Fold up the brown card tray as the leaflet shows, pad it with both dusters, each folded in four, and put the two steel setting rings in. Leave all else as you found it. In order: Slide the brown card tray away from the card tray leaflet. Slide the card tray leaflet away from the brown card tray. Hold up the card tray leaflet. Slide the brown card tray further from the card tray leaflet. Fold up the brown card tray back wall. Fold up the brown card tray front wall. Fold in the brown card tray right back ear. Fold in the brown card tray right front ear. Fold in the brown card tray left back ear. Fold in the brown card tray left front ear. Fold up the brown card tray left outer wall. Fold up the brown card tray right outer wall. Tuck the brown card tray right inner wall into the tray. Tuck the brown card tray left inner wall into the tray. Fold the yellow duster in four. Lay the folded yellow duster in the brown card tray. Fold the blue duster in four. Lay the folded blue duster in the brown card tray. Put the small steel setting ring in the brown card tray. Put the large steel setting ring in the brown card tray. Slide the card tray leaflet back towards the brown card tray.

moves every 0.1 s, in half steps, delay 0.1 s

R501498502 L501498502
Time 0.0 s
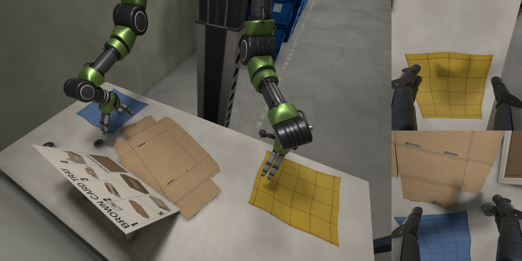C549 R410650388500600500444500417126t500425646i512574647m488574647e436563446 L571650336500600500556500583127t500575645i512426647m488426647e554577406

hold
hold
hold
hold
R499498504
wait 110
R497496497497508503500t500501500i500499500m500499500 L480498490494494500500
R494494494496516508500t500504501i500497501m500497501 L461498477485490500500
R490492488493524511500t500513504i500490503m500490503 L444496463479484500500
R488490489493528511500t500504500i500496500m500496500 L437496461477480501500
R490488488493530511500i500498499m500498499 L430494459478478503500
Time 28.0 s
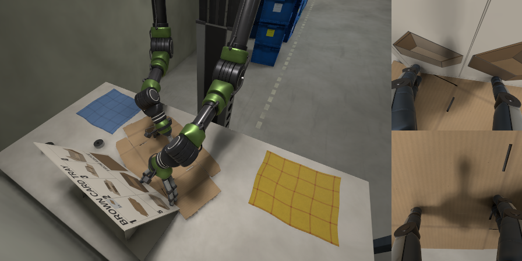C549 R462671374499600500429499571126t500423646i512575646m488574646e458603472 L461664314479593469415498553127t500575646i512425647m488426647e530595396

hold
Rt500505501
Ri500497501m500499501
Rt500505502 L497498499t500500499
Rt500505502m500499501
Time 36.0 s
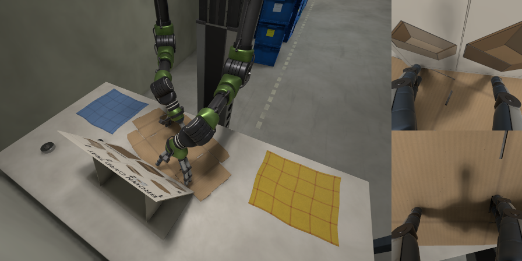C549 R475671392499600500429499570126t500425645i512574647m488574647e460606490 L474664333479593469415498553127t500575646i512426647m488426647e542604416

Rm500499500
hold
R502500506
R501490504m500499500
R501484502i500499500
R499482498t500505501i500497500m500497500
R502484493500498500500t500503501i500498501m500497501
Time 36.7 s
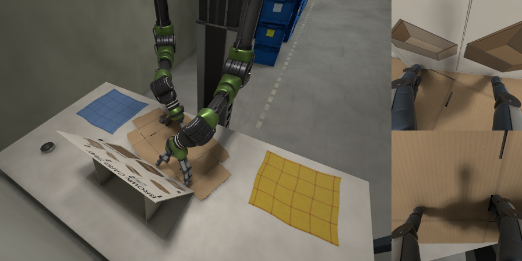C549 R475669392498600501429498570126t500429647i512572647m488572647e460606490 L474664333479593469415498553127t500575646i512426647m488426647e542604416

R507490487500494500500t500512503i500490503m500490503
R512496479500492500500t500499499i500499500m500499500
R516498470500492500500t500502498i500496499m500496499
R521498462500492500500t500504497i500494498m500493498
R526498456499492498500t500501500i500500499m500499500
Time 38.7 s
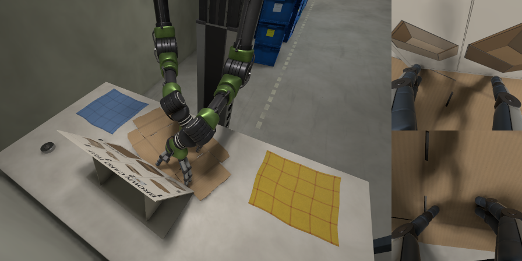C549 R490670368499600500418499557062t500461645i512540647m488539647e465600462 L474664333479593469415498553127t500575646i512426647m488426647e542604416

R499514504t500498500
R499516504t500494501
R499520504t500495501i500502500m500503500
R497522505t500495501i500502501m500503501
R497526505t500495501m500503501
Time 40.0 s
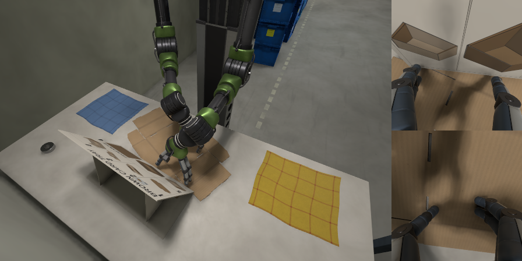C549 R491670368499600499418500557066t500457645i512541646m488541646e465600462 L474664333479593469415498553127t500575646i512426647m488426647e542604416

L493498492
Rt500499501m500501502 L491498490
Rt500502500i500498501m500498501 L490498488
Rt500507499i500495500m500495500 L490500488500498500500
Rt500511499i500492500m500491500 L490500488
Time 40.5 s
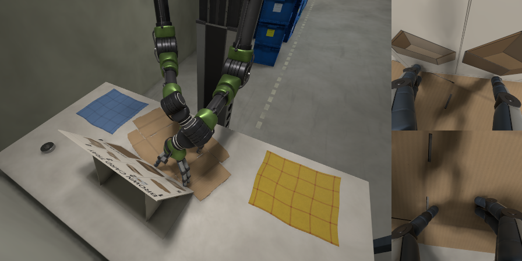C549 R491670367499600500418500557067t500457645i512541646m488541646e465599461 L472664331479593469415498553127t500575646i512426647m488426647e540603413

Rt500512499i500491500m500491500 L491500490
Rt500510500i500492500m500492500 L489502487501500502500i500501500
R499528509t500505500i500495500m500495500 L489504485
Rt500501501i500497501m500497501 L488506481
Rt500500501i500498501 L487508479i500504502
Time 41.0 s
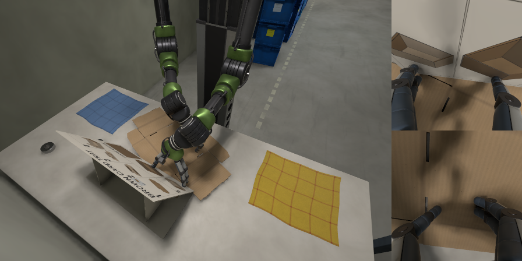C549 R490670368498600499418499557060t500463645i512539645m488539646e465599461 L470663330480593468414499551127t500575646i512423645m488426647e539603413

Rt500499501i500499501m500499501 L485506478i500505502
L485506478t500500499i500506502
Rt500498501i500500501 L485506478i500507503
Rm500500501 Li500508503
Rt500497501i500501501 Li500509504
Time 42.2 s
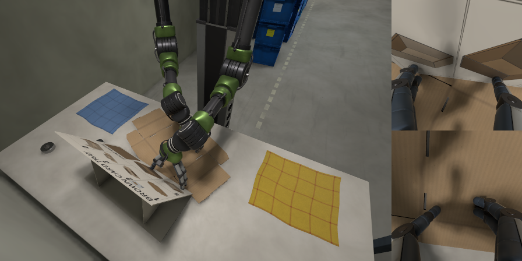C549 R490670367498600499418499557060t500461645i512538646m488538646e465599461 L469664328480593469414498551127t500576645i512423645m488426647e538602410

hold
Li500515505
Lt500497502i500516506
Li500517506
Lt500496502
Li500518506
hold
Li500519506
Lt500495502
Li500520506
hold
Li500521506
Lt500495502
Li500521506
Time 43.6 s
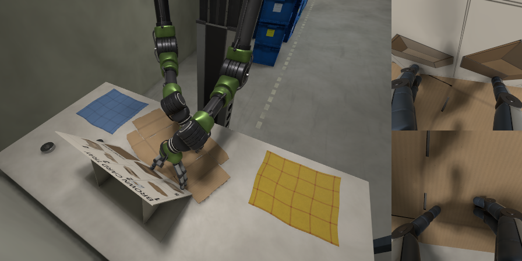C549 R490670367499600499418499557060t500461645i512538646m488538646e465599461 L469664328480593469414498551127t500576645i512425646m488426647e538602410

Li500521506
Lt500494502i500521506
hold
Li500522506
hold
hold
Li500522506
hold
hold
hold
Li500523506
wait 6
Li500523506
hold
hold
hold
hold
hold
Li500523507
hold
hold
Li500522506
Lt500495503
hold
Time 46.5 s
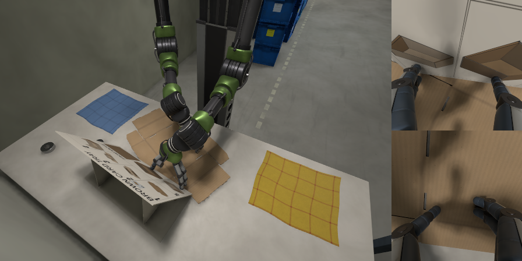C549 R490671367498600499418499557060t500461645i512538646m488538646e465599461 L469663328480593469414498551127t500575645i512426647m488426647e538602410

hold
hold
Li500521505
Lt500495501
hold
hold
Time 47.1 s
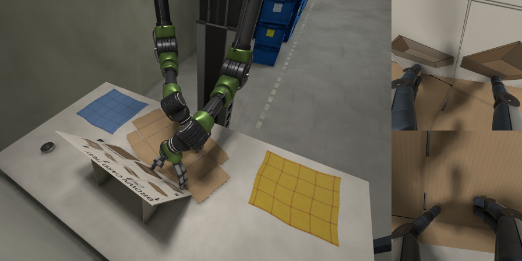C549 R490671367498600499418499557060t500461645i512538646m488538646e465599461 L469663328480593469414498551127t500575646i512427647m488426647e538602410

Li500521505
hold
hold
Lt500494502
Li500520505
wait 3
R500526515 L490506488
R502528514
R503528516 L490508488i500519505
L489510487t500495503
R501530516
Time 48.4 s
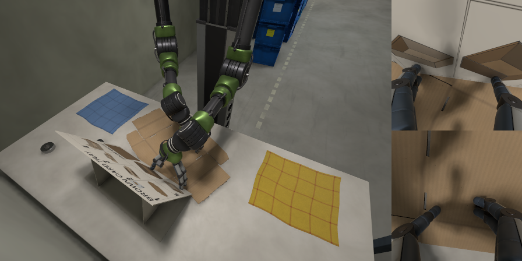C549 R490671367498600499418499557060t500461645i512539646m488539646e465599461 L469664328480593469414498551127t500575645i512427647m488426647e538602410

L489512487
hold
R500532515
hold
Lt500495501
Li500518505
Lt500496501
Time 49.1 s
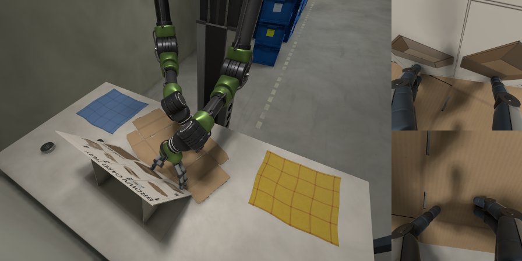C549 R491671367498600499417499556061t500461645i512539646m488539646e465599461 L469664328479593469414498551127t500575646i512426647m488426647e538602410

hold
L489512485i500518506
hold
R500530515
R501530516 L488512483
Li500518505
L486512481
hold
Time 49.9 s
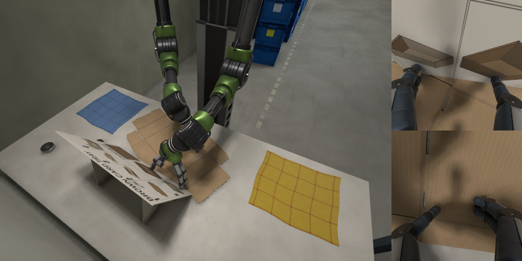C549 R491671368498600499418499557061t500461645i512539646m488538646e465599461 L469663328480593469414498551127t500575645i512427647m488426647e538602410

R500530515
L488512481i500517505
Lt500497502
hold
Li500517504
Li500516504
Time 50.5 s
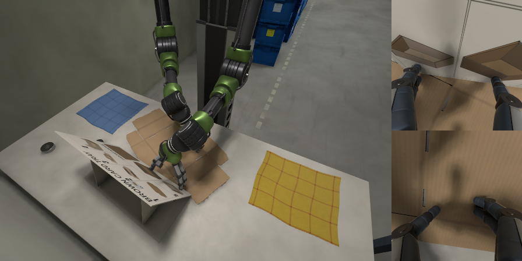C549 R491671368498600499418499557061t500460645i512539646m488538646e465599461 L469663328480593469414498551127t500576646i512427647m488426647e537602409

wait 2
R500532513 Li500515504
R500534513
Lt500495501i500514504
R500536513
R500538513
R500540513 Li500514505
R500542513 Lt500496502
R500544515
hold
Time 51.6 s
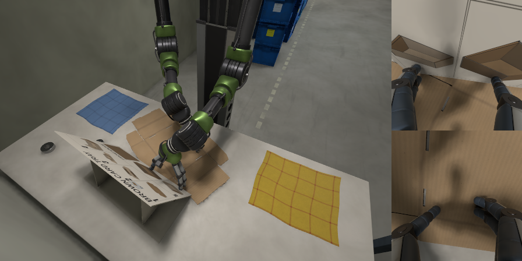C549 R491671368498600499418499557062t500461644i512540646m488539645e465599461 L468664328479593469414498551127t500575645i512427647m488426647e537602409

R499546515 Lt500496502
hold
Li500514504
hold
Li500513504
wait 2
L488512483
L488512481
Lt500497502
L487512479
L485512478
Lt500497501i500512504
hold
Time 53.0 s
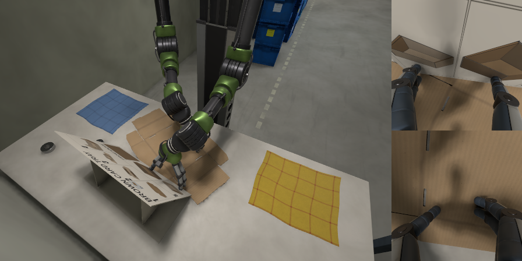C549 R491671368498600499418499557062t500461644i512540646m488540645e465599461 L468663328479593469414498552127t500575646i512427647m488426647e537601408

Lt500497500
hold
L486512477t500498500
hold
hold
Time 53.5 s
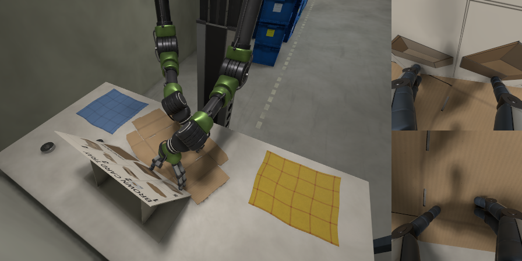C549 R491671368498600499418499557062t500461644i512540646m488540645e465599461 L468664328479593469414498551127t500574645i512426647m488426647e537601408

L490510480t500498501
R499546515 L490508482
L493506485
L494506489t500498501
L496504495
R499544515 L499502498
R498542513 L501500502
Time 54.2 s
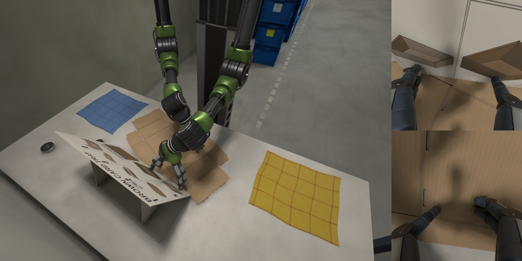C549 R491671368499600499418499557062t500461644i512540646m488540645e465599461 L468663328479593469414498551127t500575645i512427647m488426647e538602410

R498538513 L504500505t500499501i500510503
R497534511 L505500509t500501500
R497530511 L507498510i500503501
R499524509 L509496510i500495498
R499518509 L510496512i500491497
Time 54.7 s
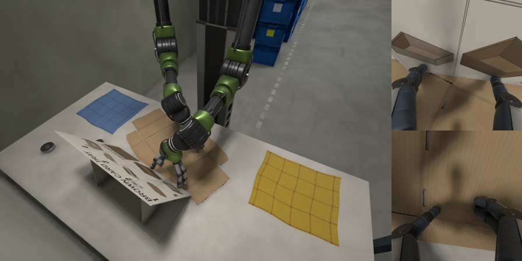C549 R491671368499600500418499557062t500461644i512540646m488539646e465600461 L469663329479593469414498552126t500574646i512436650m488426647e539603411

R498512507 L511496513i500491497
R499508504 L509498516
R499506504 L507498510
L504498507
hold
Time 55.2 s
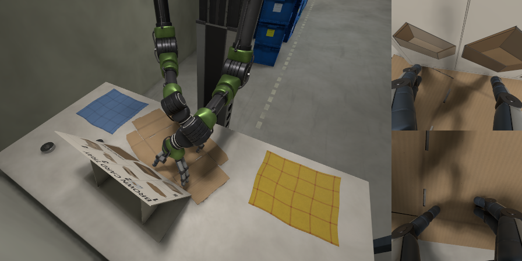C549 R491670367499600500418499557062t500460645i512540646m488539647e465600462 L471662331479593469415498552127t500574646i512427647m488426647e541604415

hold
hold
hold
hold
L499502503
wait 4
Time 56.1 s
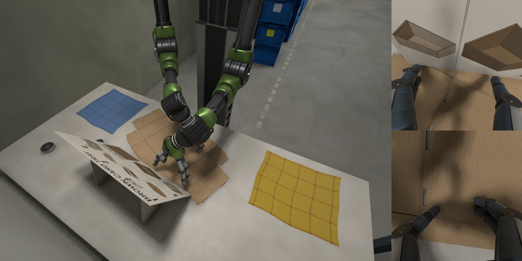C549 R491670367499600500418499557063t500460645i512540646m488539647e465600462 L471662332479593469415498552127t500574646i512427647m488426647e541603415

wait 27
R497494505 L499490503497500503500
R494480506t500501500m500499500 L499482503491500505500
R490472503t500506500i500496500m500496500 L495472506488500508500
R486470502t500511499i500491499m500491499 L494468506486502509500
R478480503500510500500t500519497i500485498m500485498 L490464507486502509500
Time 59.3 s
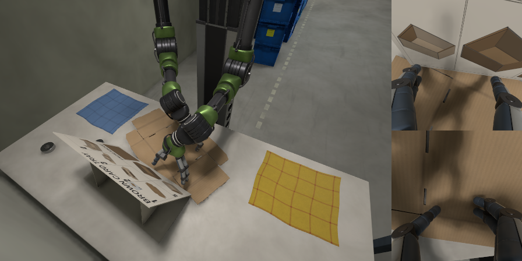C549 R490667368499600500418499557054t500465645i512536646m488535647e464600463 L471659332475590464415497552127t500574646i512427647m488426647e543604418

R465486503500522500500t500503500i500496500m500496500 L487462506486502509500
R448492502500530500500t500502500i500497500m500497500 L485460507486502509500
R434492502500532500500t500497502i500502501m500502501 L484458509486502509500
R415494504500534500500t500503500i500498500m500498500 L477450507484502509500
R405494505500534500500t500501501i500498501 L466442506482502510500
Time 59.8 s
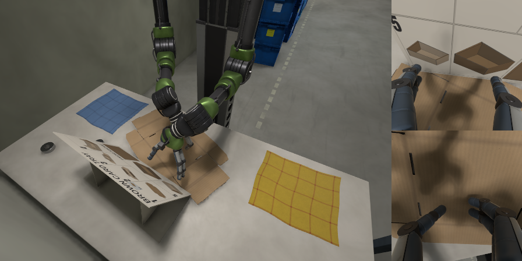C549 R478665368499600501430499572040t500472645i512529646m488529646e462601466 L467650333469584455416498554127t500574646i512427647m488426647e545605422

R393496507500534500500t500502500i500496500m500496500 L451432505480502510500
R389494506501532502500t500503500i500498500m500498500 L437424505479502513500
R387496506501532502500t500512497i500492498m500492498 L423416501479502513500
R387496506501532502500t500504500i500496500m500496500 L414412500481502512500
R389498508500534500500t500503501i500496501m500497501 L409412497481500512500
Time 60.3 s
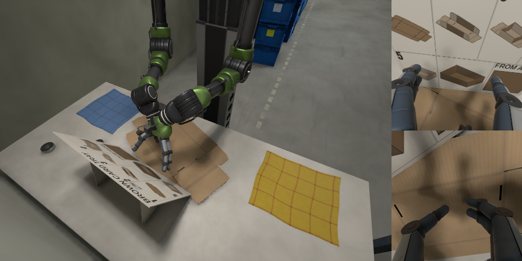C549 R454664368500600502451499587025t500481644i512522645m488522645e457602468 L453633332462573443417499555127t500574646i512427647m488426647e542605421

R393496507498534501500t500501501i500497501m500498501 L408414495481502512500
R405496505499532503500t500503501i500496501m500496501 L413422496479502513500
R418496505501532502500t500504500i500495500m500492500 L420432494479502513500
R434498504501532502500t500504500i500495500m500495500 L433448494481502514500
R451498503501532502500t500505500i500494500m500495500 L447464492481502512500
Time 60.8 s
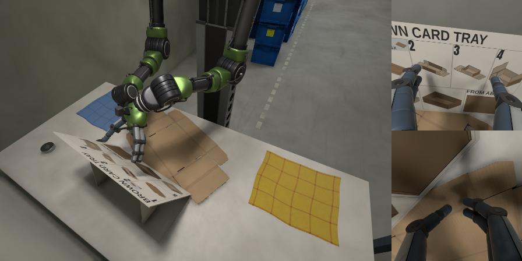C549 R434664369500600502474499596016t500484645i512517647m488516647e452602468 L434617330455560434417500556127t500574646i512427647m488426647e534603416

R467500502501524502500t500504500i500495500m500495500 L461480489487500511500
R480502502501514502500t500504500i500494500m500495500 L471492488490500507500
R486506502500508500500t500504499i500496499m500497499 L477498488
R488512502498506501500t500510496i500492497m500492497 L482500489495500504500
R490516501498506501500t500504500i500495500m500495500 L484502490
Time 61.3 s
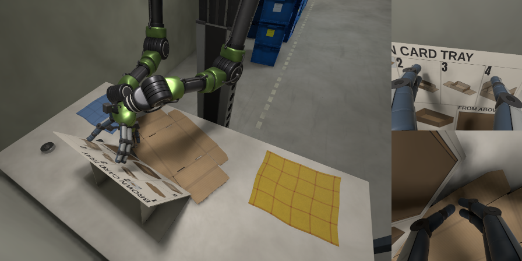C549 R428665369500600502486498599001t500491644i512509646m488510646e451601468 L427614327452553430417500556127t500574646i512427647m488426647e531602414

R492518502500506500500m500497501 L487502492496500501500
R494518502500506500500t500500502i500498501m500498501 L487502493497500503500
R496518501500506500500t500501500m500499500 L492504494497500503500
R499514503t500509496i500492497m500492497 L495504497
Rt500517490i500486493m500486493
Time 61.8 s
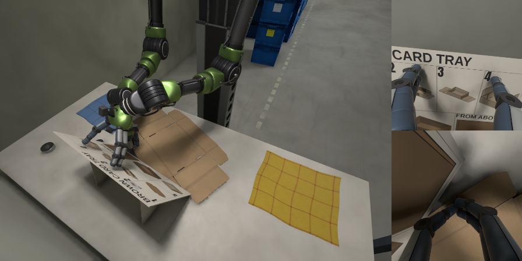C549 R427669369500600502490498599000t500495644i512505646m488505646e451601467 L424615325451550428417500556127t500574646i512427647m488426647e529601413

Rt500521487i500482491m500482491
Rt500514492i500488494m500488494
Rt500507497i500493497m500494497
Rt500501500i500499500m500499500
Rt500497502i500502501m500503501
Rt500498501 L503498501
Rm500501500
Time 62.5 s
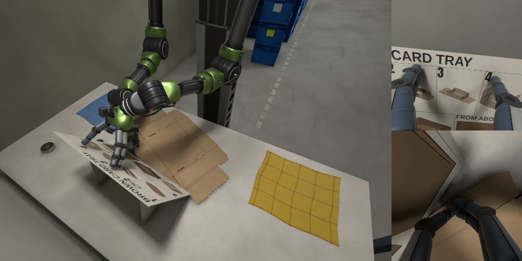C549 R427669369500600501490499600000t500496644i512504646m488504646e451601467 L424616325451550428417500556127t500574646i512427647m488426647e529601413

hold
R501500502
hold
Rt500508496i500494497m500494498
Rt500516490i500487493m500487494
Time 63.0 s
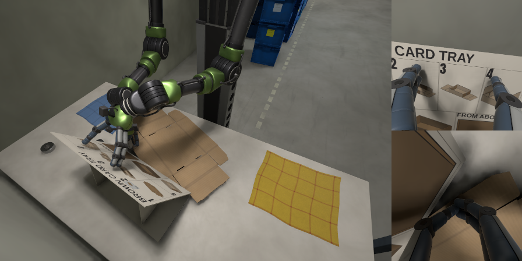C549 R427668369500600501490499600000t500497643i512504646m488504645e451601467 L425615325451550428417500556127t500574646i512427647m488426647e529601413

Rt500519488i500483491m500483492
Rm500484492
Rt500517490
hold
hold
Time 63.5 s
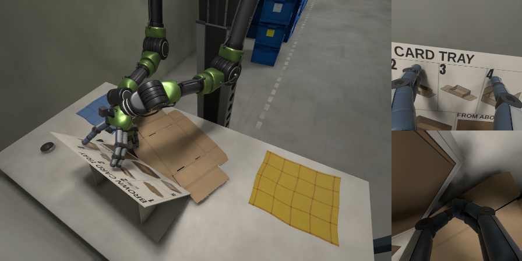C549 R427668369500600501490499600000t500499641i512501644m488501644e451601467 L425615325451550428417500556127t500574646i512427647m488426647e529601413

hold
Rt500511494i500490495m500490495
Rt500506497i500495497m500495497
Rt500499500i500499500m500500499
Rt500495502i500503501m500503501
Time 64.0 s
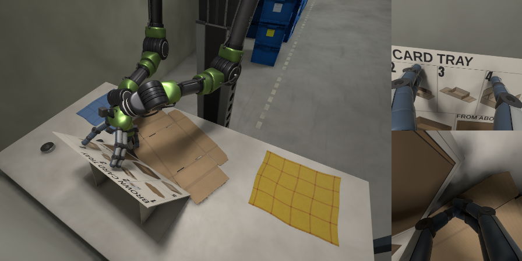C549 R427669369500600502490498600000t500498642i512503645m488503645e451601467 L424616325451550428417500556127t500574646i512427647m488426647e529601413

hold
Rm500502501
hold
hold
hold
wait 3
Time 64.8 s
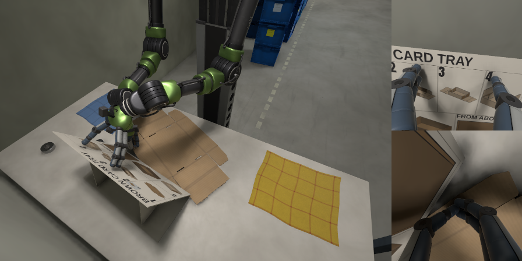C549 R427669369500600501490499600000t500495643i512504646m488505646e451601467 L424615325451550428417500556127t500574646i512427647m488426647e529601413

hold
hold
hold
Rm500499500
Rt500500501i500499500
hold
Rt500501500
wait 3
Rm500499500
Ri500498500m500498500
hold
Ri500498499
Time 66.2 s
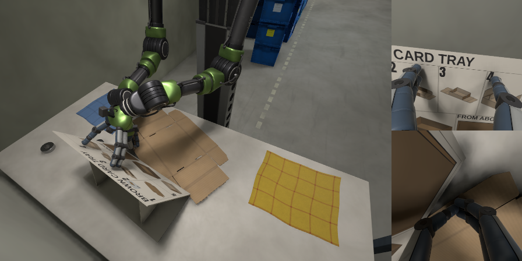C549 R427669369500600501490499600000t500495644i512504647m488504646e451601467 L424615325451550428417500556127t500574646i512427647m488426647e529601413

hold
hold
hold
hold
Rt500510495i500492496m500492496
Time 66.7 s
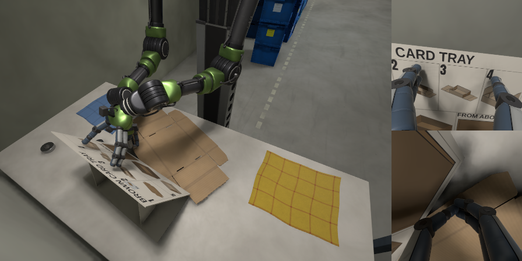C549 R427669369500600502490498599000t500495644i512504646m488504646e451601467 L424616325451550428417500556127t500574646i512427647m488426647e529601413

Rt500518490i500485493m500485492
Rt500521488i500483491m500483491
Ri500484491
hold
Rm500485492
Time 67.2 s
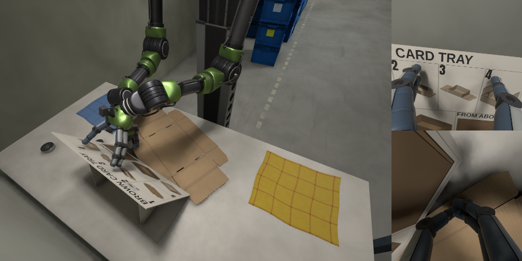C549 R427669369500600502490498600000t500500642i512501645m488502645e451601467 L425615325451550428417500556127t500574646i512427647m488426647e529601413

Rt500514491i500487493m500487493
Rt500508495i500492496m500492496
Rt500502499i500497499m500497499
Rt500496502i500502501m500503501
Rt500497501
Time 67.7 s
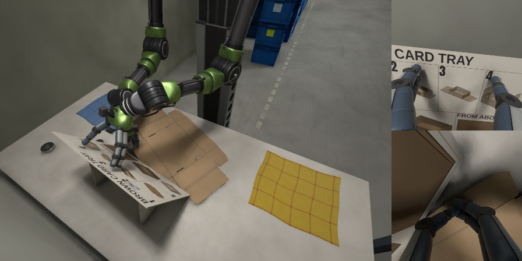C549 R427669369500600501490499600000t500497643i512503646m488503646e451601467 L425615325451550428417500556127t500574646i512427647m488426647e529601413

R500500500i500501500
R500502500i500501500
R501504502
R501508502
R501512502
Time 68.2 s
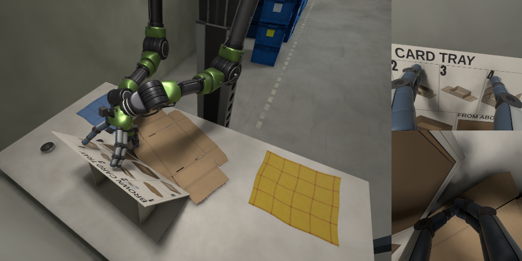C549 R427669369500600501490499600000t500496643i512504646m488504645e451601467 L425615325451550428417500556127t500574646i512427647m488426647e529601413

R501514502
R501522504t500505497i500496498m500496499
Rt500514492i500488494m500488495
Rt500519488i500484492m500484492
Rt500518490m500486494
